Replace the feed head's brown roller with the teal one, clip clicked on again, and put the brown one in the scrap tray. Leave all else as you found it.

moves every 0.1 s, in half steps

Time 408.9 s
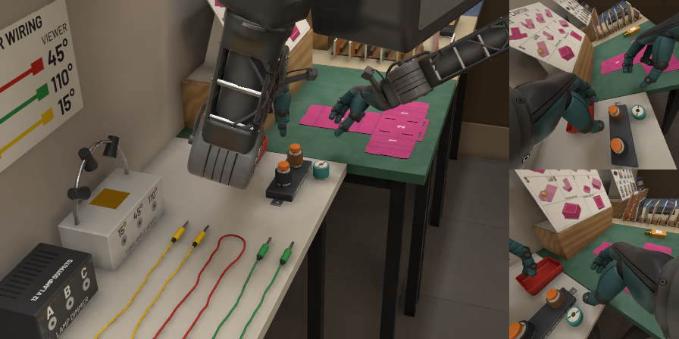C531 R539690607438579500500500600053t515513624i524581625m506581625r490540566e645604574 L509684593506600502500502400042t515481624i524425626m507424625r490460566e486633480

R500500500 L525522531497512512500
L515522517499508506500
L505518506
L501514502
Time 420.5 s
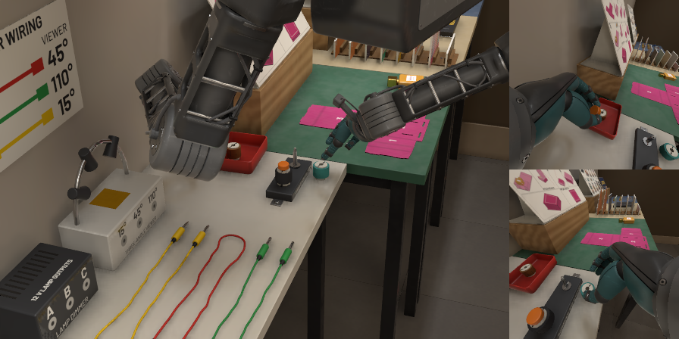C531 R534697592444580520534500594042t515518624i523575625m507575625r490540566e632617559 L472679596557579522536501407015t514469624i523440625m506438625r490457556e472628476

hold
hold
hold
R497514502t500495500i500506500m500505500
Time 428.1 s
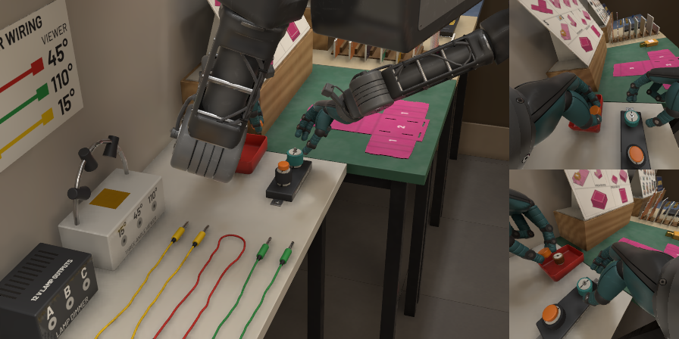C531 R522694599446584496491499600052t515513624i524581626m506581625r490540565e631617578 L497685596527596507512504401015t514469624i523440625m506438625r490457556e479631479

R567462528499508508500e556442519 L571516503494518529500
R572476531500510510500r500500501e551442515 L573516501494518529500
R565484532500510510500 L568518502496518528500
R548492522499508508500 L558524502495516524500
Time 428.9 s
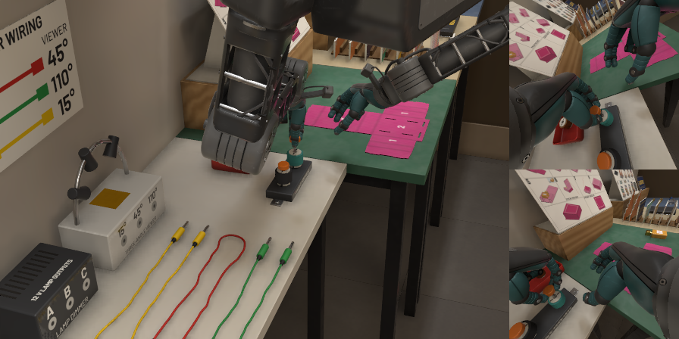C531 R539689606438579499499500600052t515513624i524581626m506581625r490540566e644602580 L516695596499600499493499400015t514469624i523440625m506438625r490457556e490632487

L502514499
L500508500
L500506500
Lt502482494
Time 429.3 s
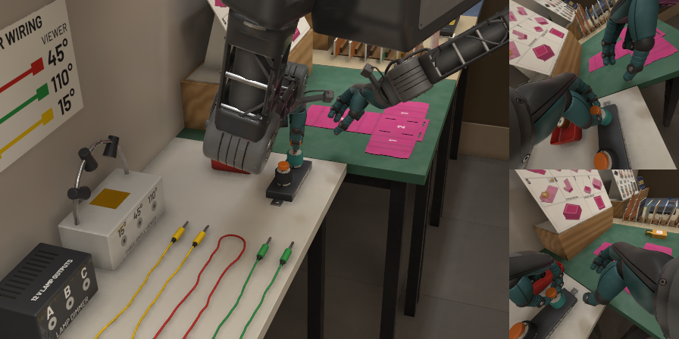C531 R539689606438579500500500600052t515513624i524581626m506581625r490540566e644602580 L516697596499600499493499400015t515469624i523440625m507438624r490457556e491632487

hold
hold
L498502501499500498500
L497506502t502481493i498510496m499509496
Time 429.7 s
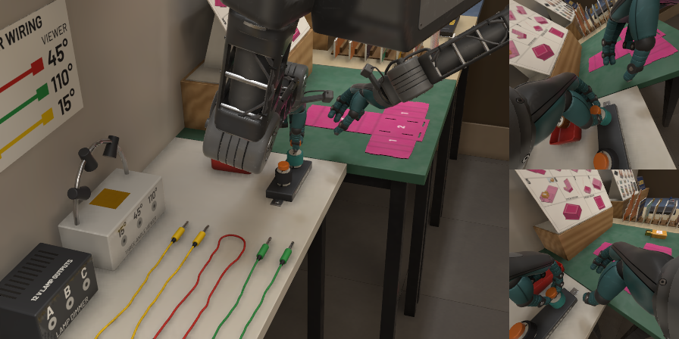C531 R539689606438579500500500600052t515513624i524581626m506581625r490540566e644602580 L516697596500600499493499400015t515469624i523440625m507438624r490457556e491632487

L497508502
L500510500
L500508500t502479493m500510496
L500506500t502477492i498512496m500511495
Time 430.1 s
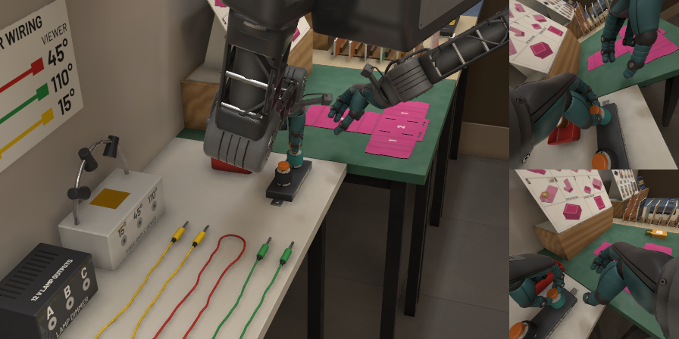C531 R539689606438579500500500600052t515513624i524581626m506581625r490540566e644602580 L516699597500600499493499400015t515468624i523440625m506438624r490457556e491632488

Lm500512495
Lm499511495
hold
Lt501481494i499509497m499509497
Lt500489497i500506498m500506498
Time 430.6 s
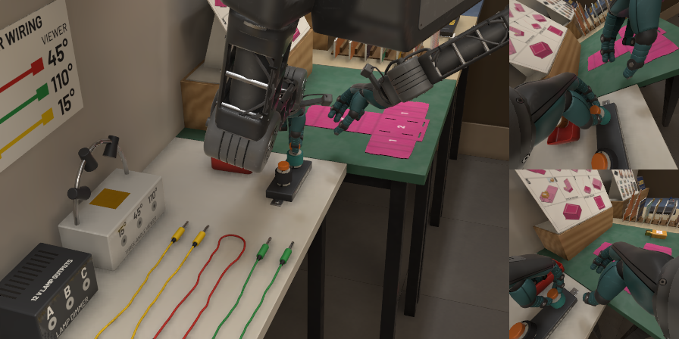C531 R539689606438579500500500600052t515513624i524581626m506581625r490540566e644602580 L516699597500600499493499400015t515468624i523440625m506438624r490457556e491632488

L500504500t500496499i500502499m500502499
L500508500t500501500i499499500m500499500
Lt500503500i499497500m500497500
L500500500t500504500i499495500m500495500
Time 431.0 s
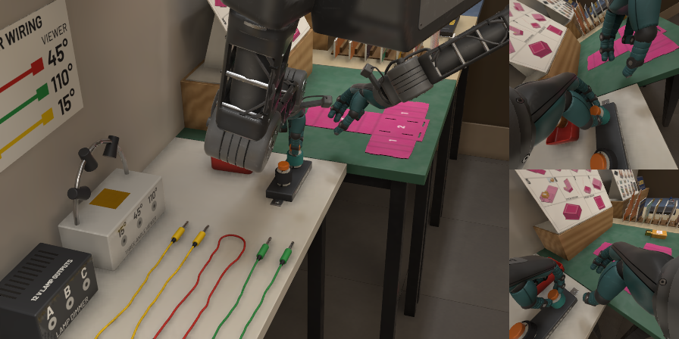C531 R539689606438579500500500600052t515513624i524581626m506581625r490540566e644602580 L516700597500600499493499400019t515471624i523438625m506436625r490457556e492632488

L500486500t500506500i500490500m500492500r500502504
L500472503503500500500i501492500m500495500r500503506
L501474514i501495500m500498501r500502508e491498509
L502484526i501499500e486490528
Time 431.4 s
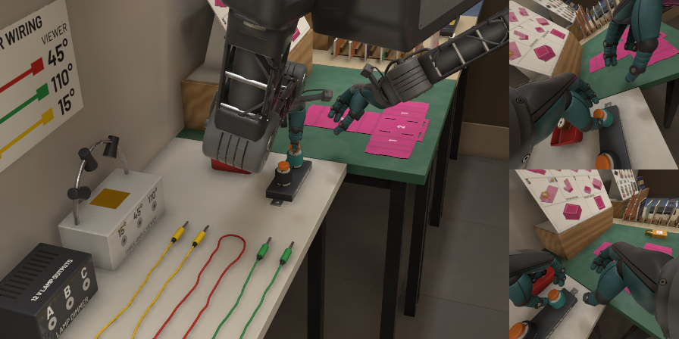C531 R539689606438579500499500600052t515513624i524581626m506581625r490540566e644602580 L516696598500600500493500400032t515476624i523429625m506430625r490460561e491631488

L502494533r500500504e481484539
L501504529e480482537
L501514514r500500502e484486526
L501516504e489490513
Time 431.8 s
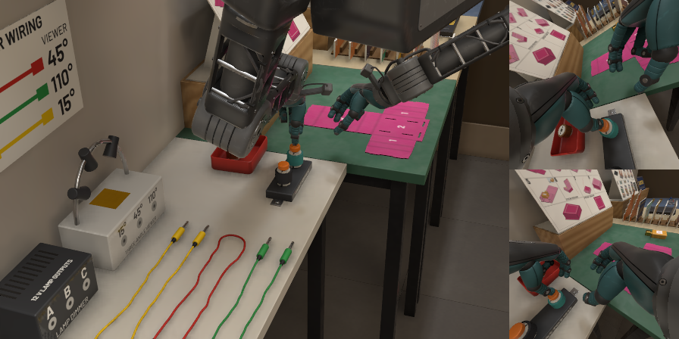C531 R539689607438579500500500600052t515513624i524581626m506581625r490540566e645602580 L516696603500600500493500400033t515478624i524429625m506430625r490460565e487628496

L499522498m500499500e492494506
L498526497t501496500e494496505
L496526495e496500501
L496526491t501492500
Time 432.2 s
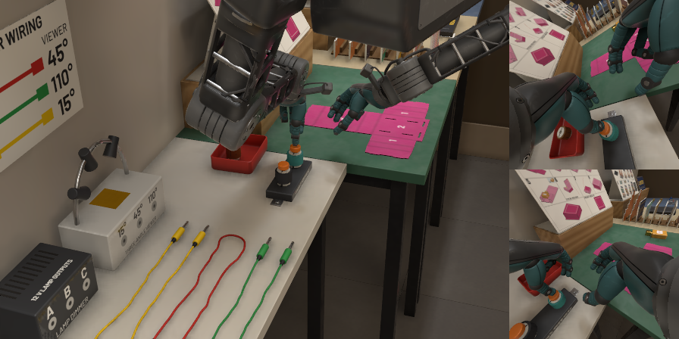C531 R539689607438579500500500600052t515513624i524581626m506581625r490540566e644602580 L516696605500600499492499400038t514483624i524429625m506429625r490460566e485626498

Lt501491500
Lt501490500
Lt502489500
Lt502489499
L497524492t502496499i500493500m500493500
L497510492t502510500i500481500m500481500e490498493
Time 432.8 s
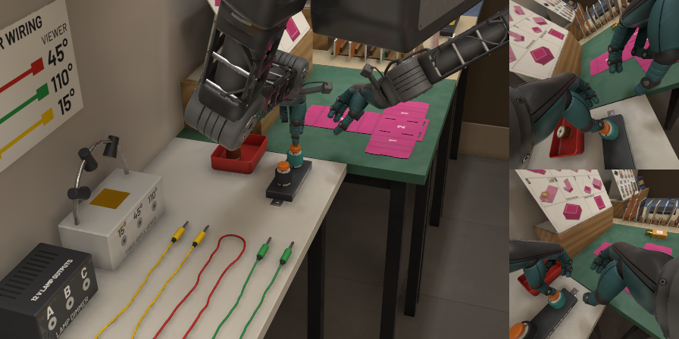C531 R539689607438579500500500600052t515513624i524581626m506581625r490540566e644602580 L516696604500600498492498400038t515481625i524428625m506428626r490460566e485626498

L497492492t502513500e474492494
L494460495505498496500t502517500e467492489
L489434495504496492500t500510500e467496482
L467442492504490485500t499504500e466498470
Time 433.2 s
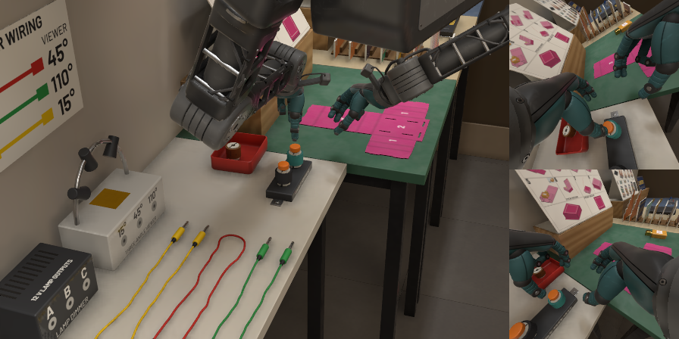C531 R539689606438579500499500600052t515513624i524581626m506581625r490540566e645602580 L515689603502600500494500400069t516495625i524411625m506411626r490460566e478625496

L449466488504484475500e463500460
L438484486505480469500
L436488487505480466500
L438490486505480466500
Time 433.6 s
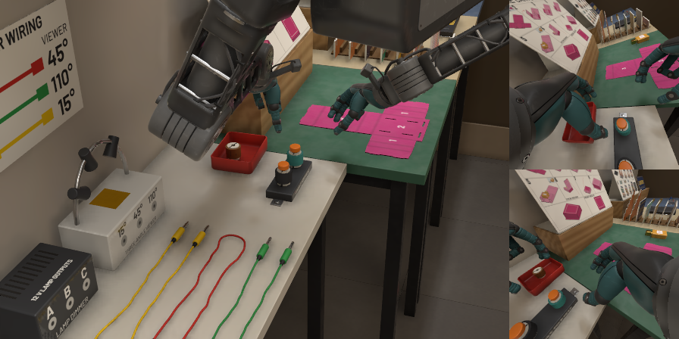C531 R539689606438579500499500600052t515513624i524581626m506581625r490540566e645602580 L504683601523597505508503400070t516496625i524411625m506410625r490460566e471625488

L438492486505480469500
L438492486505480469500
L438492486505480466500e487500465
L438492486505480466500
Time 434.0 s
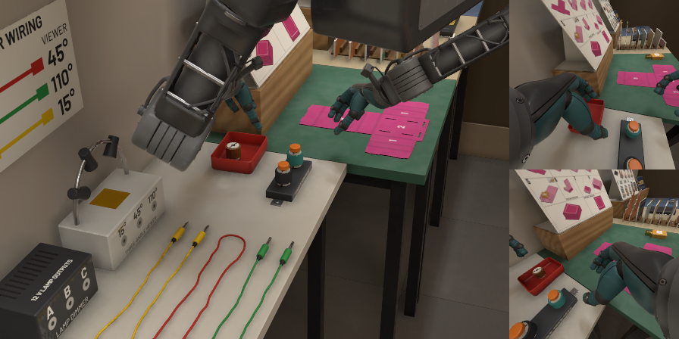C531 R539689607438579500499500600052t515513624i524581626m506581625r490540566e645602580 L492681599541590512522503403070t516496625i524410625m506410625r490460566e467625480

L445494486505482469500
L456496490503486478500
L470496492502490486500
L486498498501494492500
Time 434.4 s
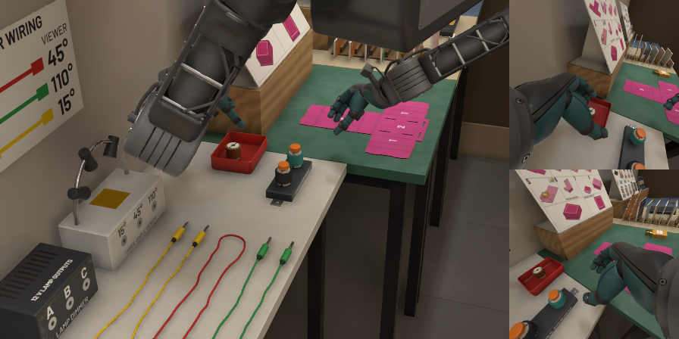C531 R539689606438579500499500600052t515513624i524581626m506581625r490540566e644602580 L482679596557580521535500406070t516496625i524410625m506410625r490460566e464624475

L494500499500498497500
hold
hold
hold
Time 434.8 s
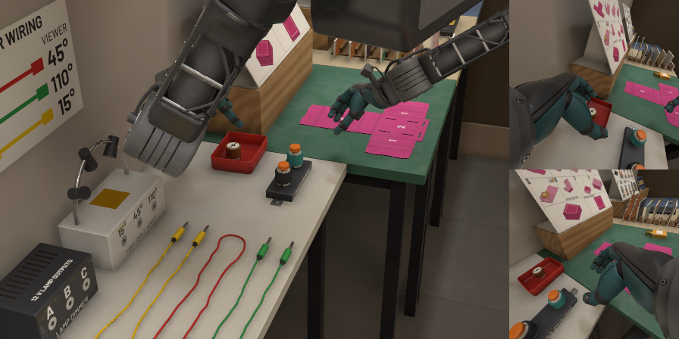C531 R539689606438579500500500600052t515513624i524581626m506581625r490540566e644602580 L481679596557579522536500407070t516496625i524410625m506410625r490460566e464624475

hold
hold
hold
hold
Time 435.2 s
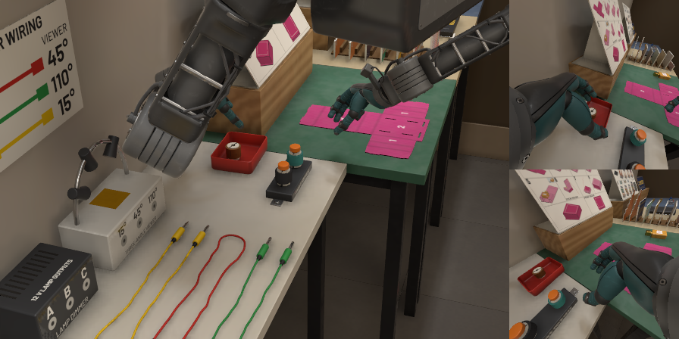C531 R539689606438579500500500600052t515513624i524581626m506581625r490540566e644602580 L481679596557579522536500407070t516496625i524410625m506410625r490460566e464624475

hold
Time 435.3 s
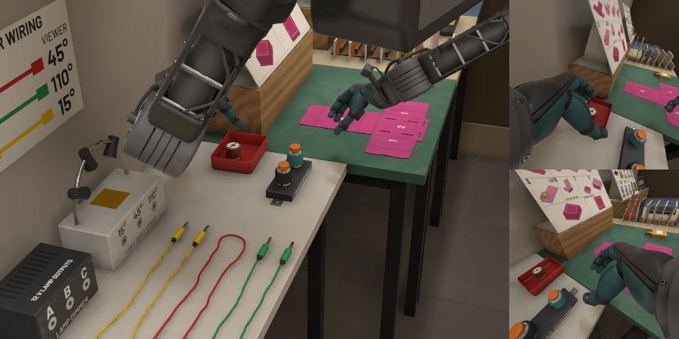C531 R539689606438579500500500600052t515513624i524581626m506581625r490540566e644602580 L481679596557579522536500407070t516496625i524410625m506410625r490460566e464624475

hold
hold
hold
hold
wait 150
done
